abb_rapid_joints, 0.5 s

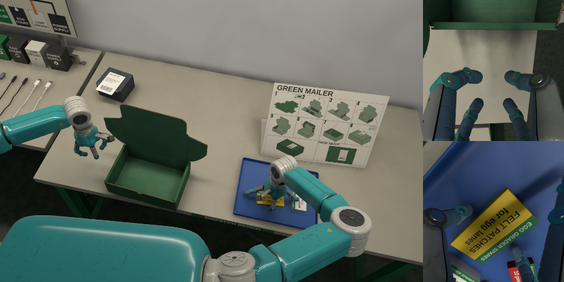R joints 49 76 -71 97 -98 66 -146, 420 -437 865, 0 0 -100, 100 -3 0, 71, tips 0 -43 123, 95 0 110, 0 42 122, -95 0 110. L joints 68 48 -64 94 -99 90 -88, 485 206 974, 0 0 -100, -83 -56 0, 43, tips 0 28 123, 28 0 123, 0 -29 124, -28 0 123. Torso joints 511. Base. Camera -133 -191 1983, 57 -1 -82, 7 -100 6
T_ROB_R: MoveAbsJ [49.1,75.7,-70.5,96.7,-98.0,66.1,-145.6], vmax, fine, tool0;
T_ROB_R: g_MoveTo 71.2;
T_ROB_R: Set_thumb [0.0,-43.0,122.8];
T_ROB_R: Set_index [95.0,0.0,109.7];
T_ROB_R: Set_middle [0.0,41.6,122.1];
T_ROB_R: Set_ring [-94.7,0.0,109.9];
T_ROB_L: MoveAbsJ [68.4,47.6,-63.9,93.8,-99.2,90.3,-88.2], vmax, fine, tool0;
T_ROB_L: g_MoveTo 43.1;
T_ROB_L: Set_thumb [0.0,27.9,123.3];
T_ROB_L: Set_index [27.6,0.0,122.9];
T_ROB_L: Set_middle [0.0,-28.6,123.7];
T_ROB_L: Set_ring [-27.8,0.0,122.9];
Set_torso [510.6];
Set_base [0.0,0.0,0.0];

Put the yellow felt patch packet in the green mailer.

T_ROB_R: MoveAbsJ [49.1,76.1,-70.5,97.3,-97.6,66.4,-145.6], vmax, fine, tool0;
T_ROB_R: g_MoveTo 45.6;
T_ROB_R: Set_thumb [0.0,-28.1,122.9];
T_ROB_R: Set_index [96.0,0.0,108.4];
T_ROB_R: Set_middle [0.0,29.1,122.6];
T_ROB_R: Set_ring [-96.6,0.0,108.0];
T_ROB_L: MoveAbsJ [68.4,47.6,-63.8,93.8,-99.2,90.3,-88.2], vmax, fine, tool0;
T_ROB_L: g_MoveTo 43.0;
T_ROB_L: Set_thumb [0.0,28.0,123.3];
T_ROB_L: Set_index [27.9,0.0,122.9];
T_ROB_L: Set_middle [0.0,-28.7,123.6];
T_ROB_L: Set_ring [-28.2,0.0,123.0];
